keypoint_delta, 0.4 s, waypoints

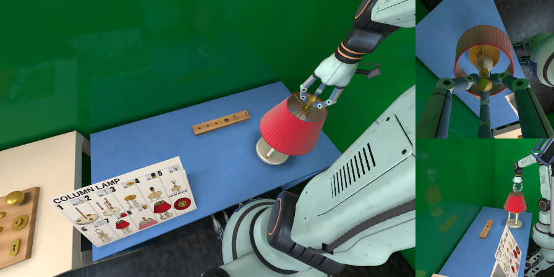R 342 402 372, 0 100 -1, -65 0 -76, 23, tips 0 -20 146, 16 10 146, -16 9 146. Base. Head -18 61. Camera 793, 0 87 49, 100 0 0

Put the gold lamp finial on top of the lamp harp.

R500503501491499490510499512t500509496i488493494m513492493 B500500500 E501500
